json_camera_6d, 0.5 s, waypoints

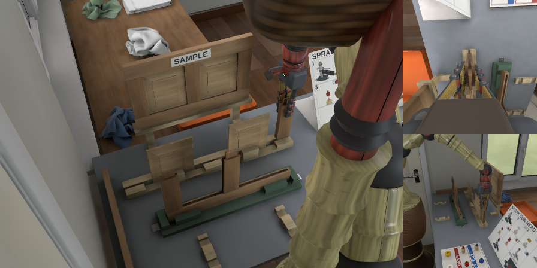R 284 -83 1266, 4 70 72, 36 66 -66, 18. Camera 1841, -4 -69 -72
{"arm": {"position": [0.284, -0.083, 1.266], "rotation": [0.933, -0.283, 0.224, 0.359, 0.660, -0.660], "gripper": 0.018}}

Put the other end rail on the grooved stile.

{"arm": {"position": [0.279, -0.128, 1.199], "rotation": [0.824, -0.428, 0.371, 0.565, 0.574, -0.592], "gripper": 0.001}}
